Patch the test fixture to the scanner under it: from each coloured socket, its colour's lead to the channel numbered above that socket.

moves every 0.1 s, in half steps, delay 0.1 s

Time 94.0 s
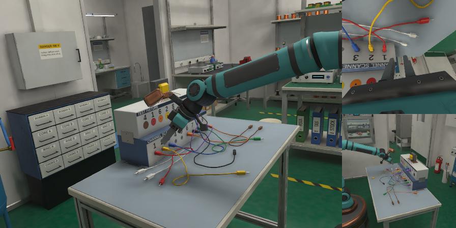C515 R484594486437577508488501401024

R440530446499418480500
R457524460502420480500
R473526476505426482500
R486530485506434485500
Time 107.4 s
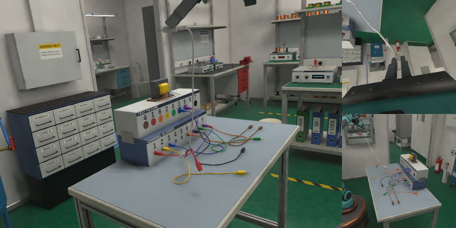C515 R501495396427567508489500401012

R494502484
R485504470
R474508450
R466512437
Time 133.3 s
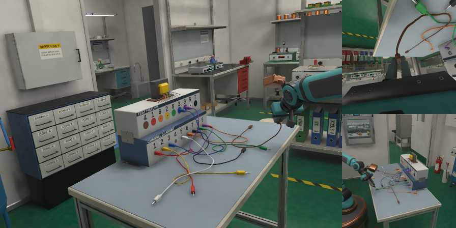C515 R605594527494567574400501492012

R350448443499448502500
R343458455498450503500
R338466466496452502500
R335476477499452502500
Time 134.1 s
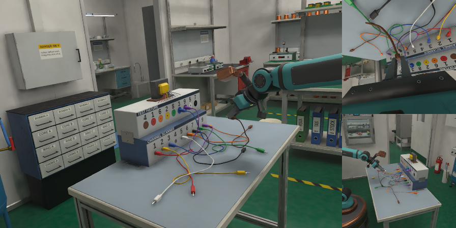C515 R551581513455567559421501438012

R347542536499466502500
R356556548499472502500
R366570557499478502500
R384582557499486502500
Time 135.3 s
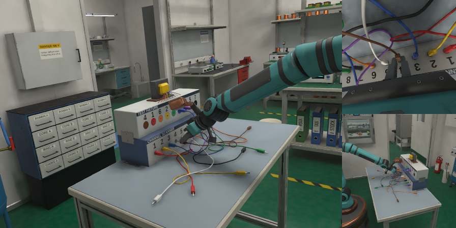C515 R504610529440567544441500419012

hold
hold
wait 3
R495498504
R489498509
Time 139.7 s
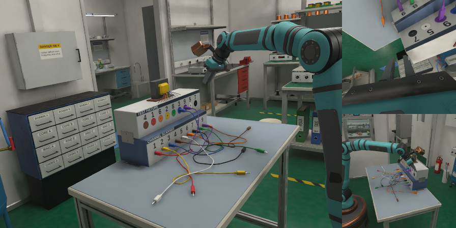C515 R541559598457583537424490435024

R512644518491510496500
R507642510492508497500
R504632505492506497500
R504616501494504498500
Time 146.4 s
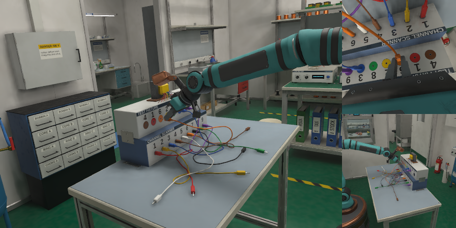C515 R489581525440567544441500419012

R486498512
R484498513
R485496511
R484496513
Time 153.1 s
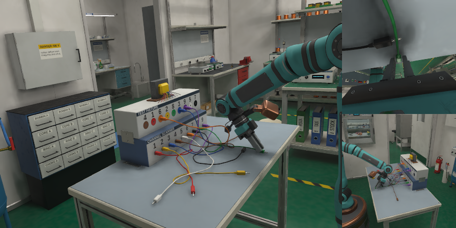C515 R584620511550581469553500585012

hold
hold
hold
R497472500
R492444504500496500500
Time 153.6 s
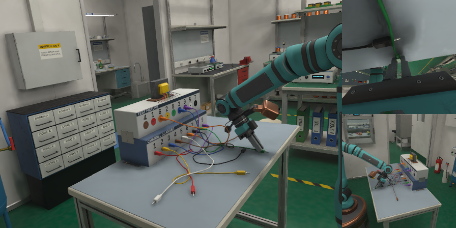C515 R584620511550581468553500585012

R483406510502484501500
R477382515500470500500
R468374521500448500500
R464384523500430500500
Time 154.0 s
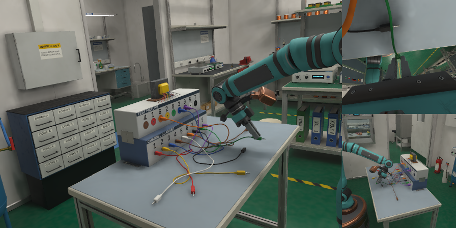C515 R581604514553581475543500590012

R462404522501418498500
R462424522503414500500
R463440521503414500500
R461452521502414501500
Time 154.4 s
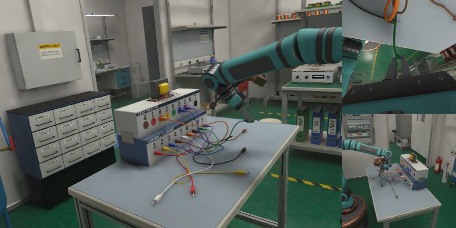C515 R574587518559581503495500600012

R459460520502414501500
R455464519502412501500
R453468518502412501500
R451472517502412501500
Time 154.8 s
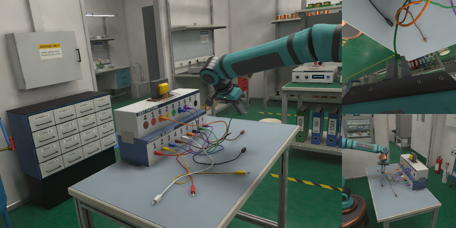C515 R567580522549581532445501583012

R448476517502412501500
R444478517502412501500
R442480516500412503500
R440484516500412503500
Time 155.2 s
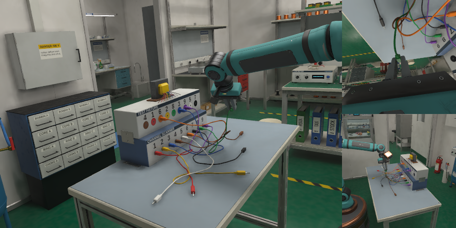C515 R557576525526581553410501543012

R437486517500414503500
R434488517500414503500
R428490518500412503500
R424494517500412503500
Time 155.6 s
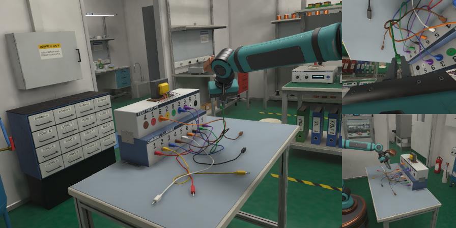C515 R546574528496581558400501491012

R416498522500414503500
R409502524500416503500
R394510533499420504500
R381522541499428504500
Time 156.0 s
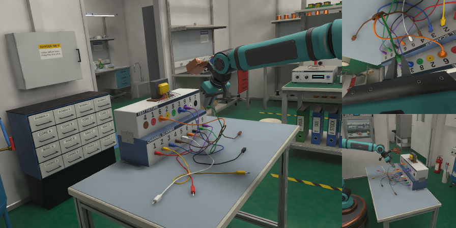C515 R530574532467581548419501442012

R379530549500446503500
R391534550499466502500
R416530543
R441524534
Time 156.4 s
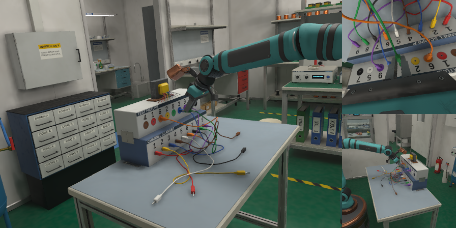C515 R510579540454581535440500420012

R468514521
hold
hold
hold
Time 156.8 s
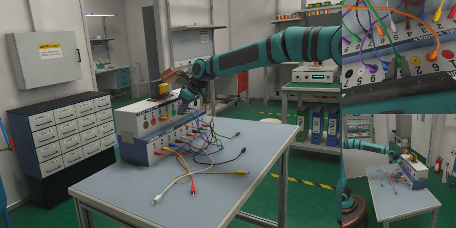C515 R504582544453581534441500419012

hold
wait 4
R498498499505500506500
R497498500509498511500
R495498504
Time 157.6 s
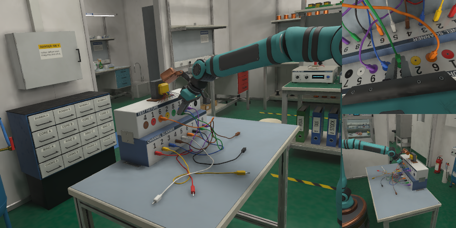C515 R504582544451580536441500419012

R490498507504500505500
R486500510
R485498511
R484496513
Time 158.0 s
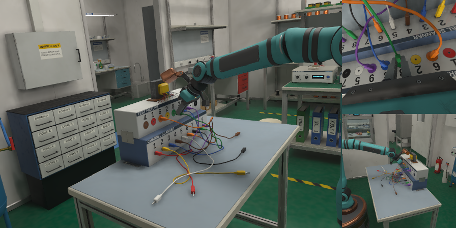C515 R502582545449577537441500419012

R481498513
R481498513
R482498512
hold
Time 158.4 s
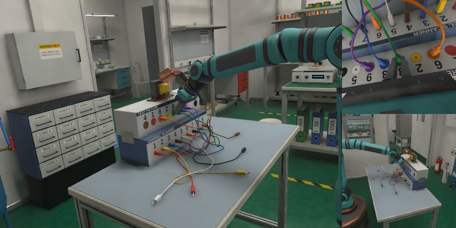C515 R499582547449578537441500419012

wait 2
R496498502
R501498498503500502512
R502498497
hold
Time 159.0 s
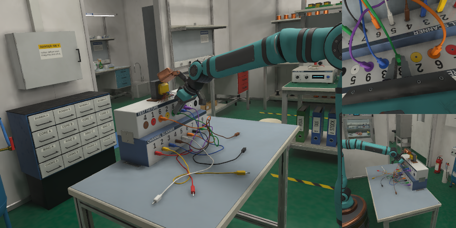C515 R499582548449578537441500419018

hold
R505492496
R509476494
R521454491500504500500
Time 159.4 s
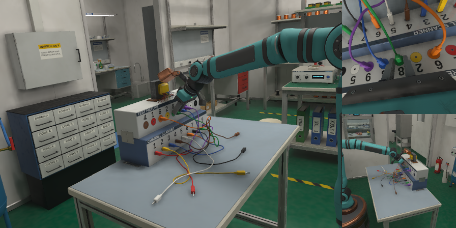C515 R499582548449577538441500419024

R549428490497518498500
R575416494495534497500
R599422509491554491500
R614440522490568490500
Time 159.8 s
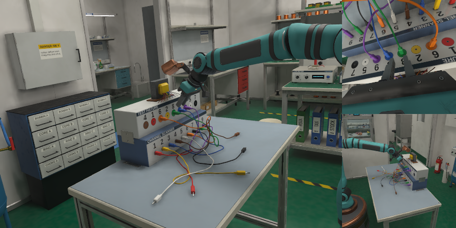C515 R506572546453578541434500425024

R621460534487578491500
R622478535485580490500
R621496537484582491500
R621518537483582493500
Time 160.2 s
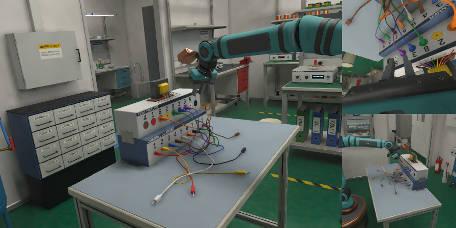C515 R527563551477584549408499460024

R618546534483580496500
R615572532484578498500
R604594529486572500500
R596608527487564501500
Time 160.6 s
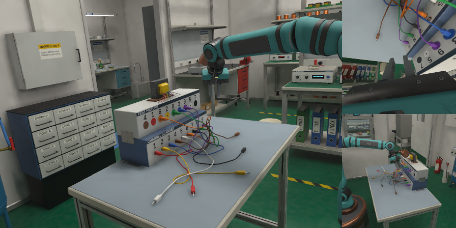C515 R547570558502589545400499508024

R584618523489558502500
R577620520489552502500
R564616516492544501500
R550606513494534501500
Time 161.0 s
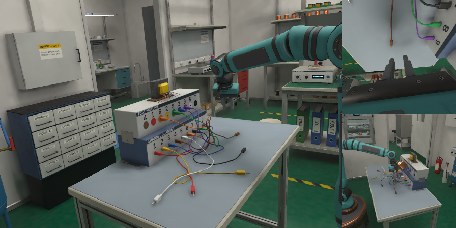C515 R563590562516593534410499544024

R533582506496522502500
R519560501497512500500
R508532499
hold
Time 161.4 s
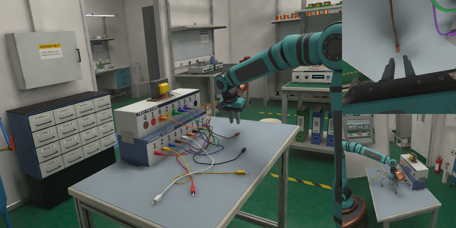C515 R570606564520594528419500558024

hold
R501498498
hold
hold
hold
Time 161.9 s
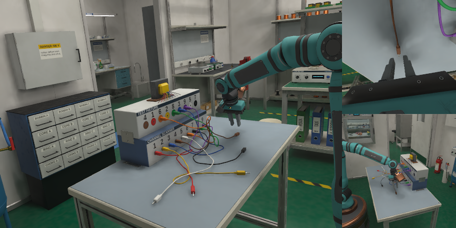C515 R570608565520594528419500559024

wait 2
R503512502500514500500
R509530509500524500500
R507548510500524500500
R507552507500518500500
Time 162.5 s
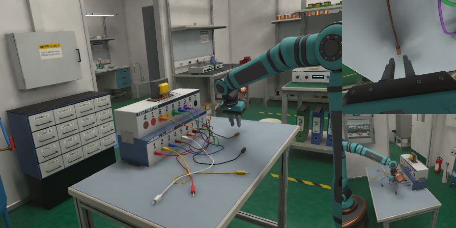C515 R571611565522594527423500564024

R504546501
R501534498
R500520497
hold
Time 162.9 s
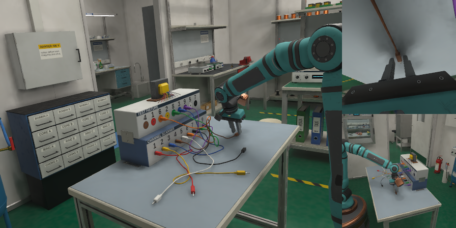C515 R572620566524594525429500570024

hold
hold
R501496498500500500476
hold
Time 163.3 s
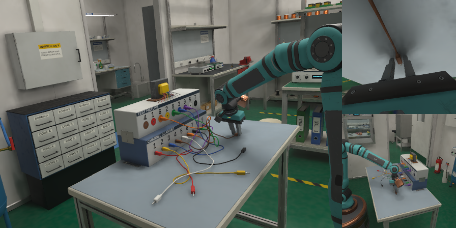C515 R572621566524594525428500570024

hold
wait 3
R501470496500498500500
R503438492500492500500
R507398483500480500500
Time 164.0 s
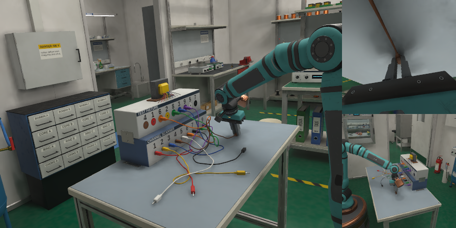C515 R572621566524594524428500570012

R511372471502464501500
R510360451502448501500
R504360432500434500500
R491372413500424500500
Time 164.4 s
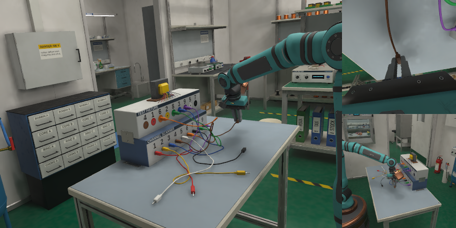C515 R573600562519594529416500554012

R475386397500418500500
R453406383500416500500
R432424378499416502500
R415442378499420502500
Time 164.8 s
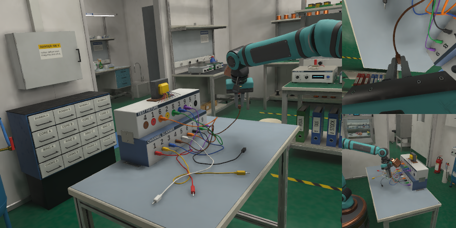C515 R570579545504594534400501509012

R401456381499424502500
R387468386499432502500
R378478392499436502500
R371488402498444503500
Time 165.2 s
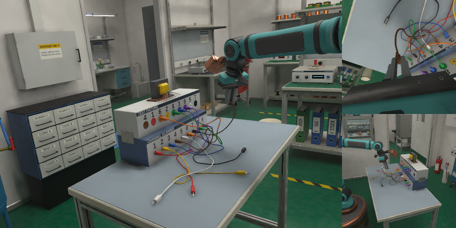C515 R553570524488594533408501462012

R365496410498450503500
R357504421496456502500
R352512432497462500500
R348518444499468502500
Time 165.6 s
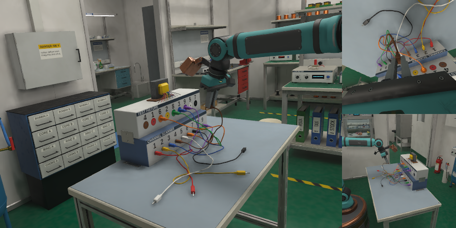C515 R533568509479594528422501437012

R346526458499474502500
R345532474499480502500
R348538490499486502500
R359544508499492502500
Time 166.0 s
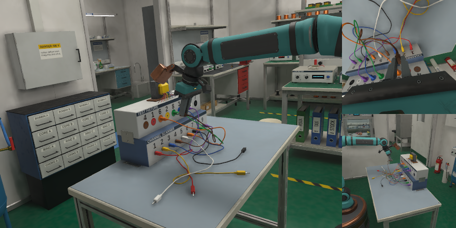C515 R503572500474594522437501422012

R378544524499496502500
R406538532499498502500
R435530530
R467516519
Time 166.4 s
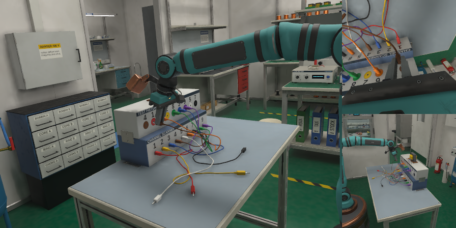C515 R480580503473594520441500419012

R487504508
hold
hold
hold
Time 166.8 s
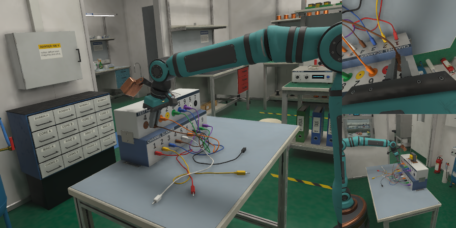C515 R476582505472594520441500419012

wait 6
R503498500
hold
hold
hold
R498498506
R492498511
R487498515
R485498514
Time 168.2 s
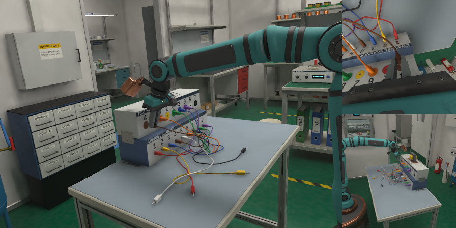C515 R475582506472594520441500419012

R484498513
R484498516
R485498514
R485498514
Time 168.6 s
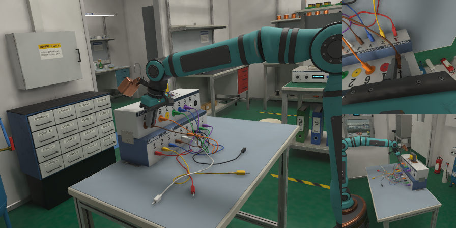C515 R472582508472594520441500419012

hold
R491498509
hold
hold
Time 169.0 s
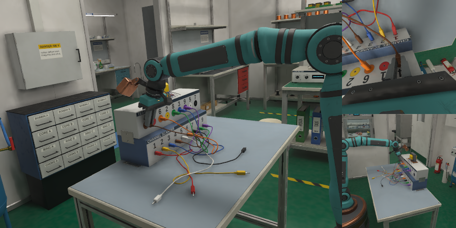C515 R471582509473595519441500419012

R499498504
R504500501502500504512
R506500499
hold
hold
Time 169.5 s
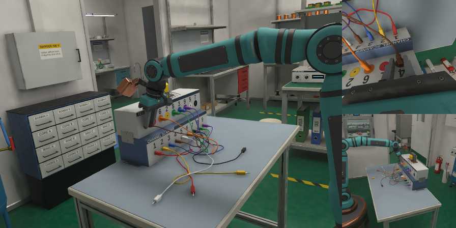C515 R471583509472594519441499419024

R505492496
R510474493
R519454479502496501500
R537444448502480501500
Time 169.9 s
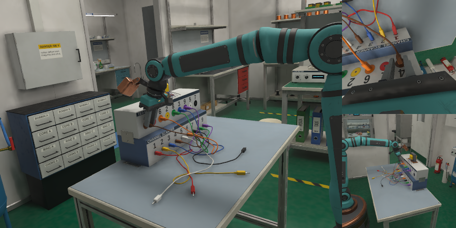C515 R472582509472594520441499419024

R548452414503460502500
R553480383502440504500
R549510368501428506500
R541530362500420507500
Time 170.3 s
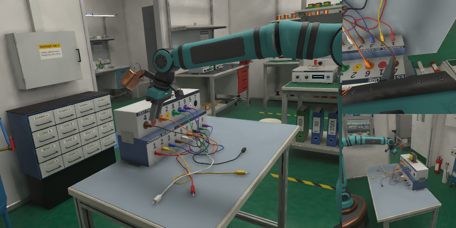C515 R479574496467593515459500409024

R533538367500416507500
R524538372498414506500
R515538378497414508500
R503542385495414507500
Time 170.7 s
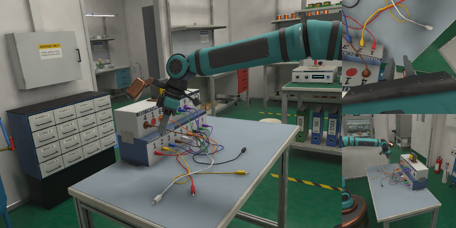C515 R485579475461592500501501400024

R494550391494414505500
R485560396494414505500
R481572406494416505500
R478580416492424504500
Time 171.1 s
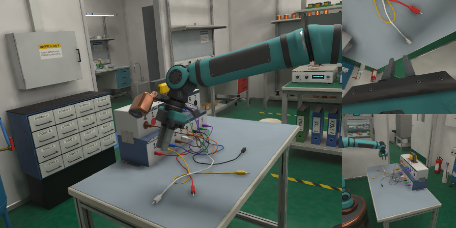C515 R485589452464590476557501418024

R481584430493436503500
R485576452494456501500
R492560473497474500500
R498534489
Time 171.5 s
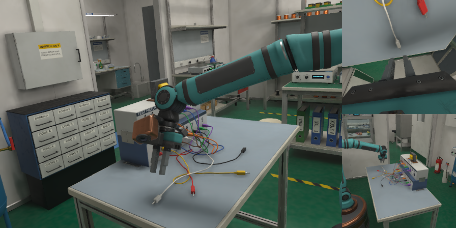C515 R481603439476589460585500448024

hold
R503502500
hold
hold
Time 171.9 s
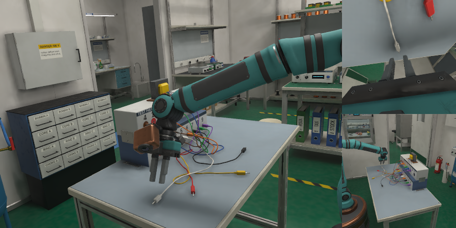C515 R481608438478588459588500452024

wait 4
R498512496490498507500
R494530491479496512500
R494546491479496512500
R497552493484498508500
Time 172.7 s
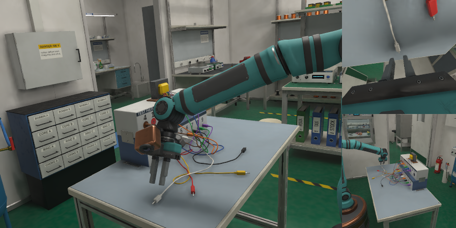C515 R480610437475585454588500453024

R501546496
R501538498
R503520500
R503508500
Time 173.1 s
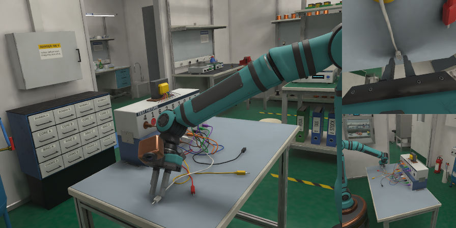C515 R480619436473581448589500454024

hold
hold
R503498500500500500476
hold
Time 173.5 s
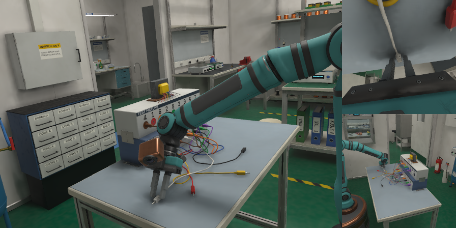C515 R480620436473581448589500453024

hold
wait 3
R504470501500502500500
R509440504500506500500
R521400508500514500500
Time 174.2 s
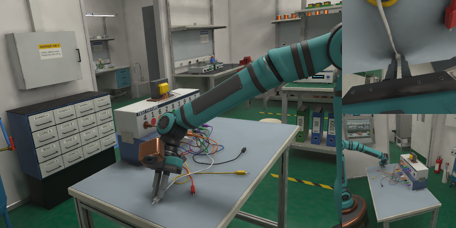C515 R480619436473581448588500453012

R536376515500524500500
R549362525500534500500
R560362533502540501500
R569368544502546501500
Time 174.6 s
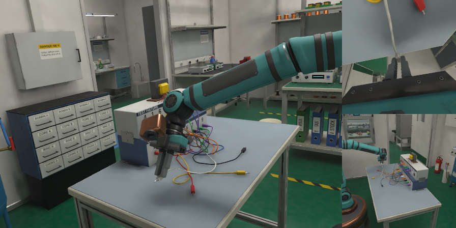C515 R485600439466581452582499442012

R578376553502550501500
R585386563500554500500
R591396572500556500500
R595408584500556500500
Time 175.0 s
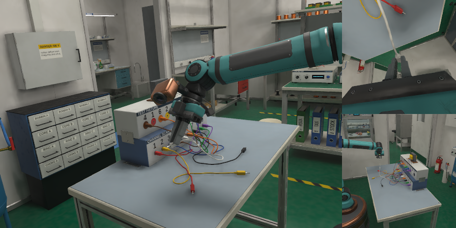C515 R498577448453581464561500421012

R598420594502558501500
R599436606503558500500
R598448614503558500500
R596462624501556498500
